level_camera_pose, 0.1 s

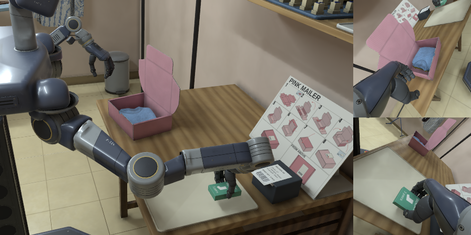R 188 743 897, 0 100 0, -37 0 93, 47, tips 16 16 124, 20 78 125, 4 78 125, -12 78 122, -27 73 109. L -300 637 1502, 0 100 -1, -98 0 19, 35, tips 15 -22 124, 21 -71 125, 4 -72 125, -12 -72 122, -28 -74 109. Base. Camera 1596, 3 49 87, 100 -5 0
R547686474500600500463500593047t500500500i500500500m500500500r500500500l500500500 L425659626500600499402500519035t500500500i500500500m500500500r500500500l500500500 B500500500

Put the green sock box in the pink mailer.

R543677481500600500463500593032t500543485i500473493m501486496r501494499 L425659625500600500402500519035
